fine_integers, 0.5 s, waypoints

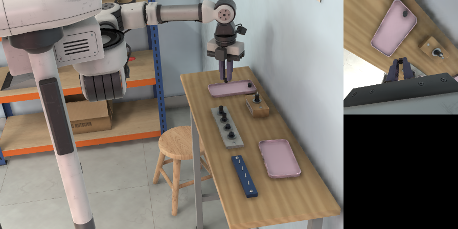R 665 213 890, 1 0 -100, 65 -76 0, 13. Base. Camera 120 -1015 1579, 23 82 -52, 95 -31 -7
66530,21274,89028,29439,10940,134,1271,0,0,0

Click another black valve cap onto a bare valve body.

60213,6094,88990,30774,6115,161,994,0,-2,1
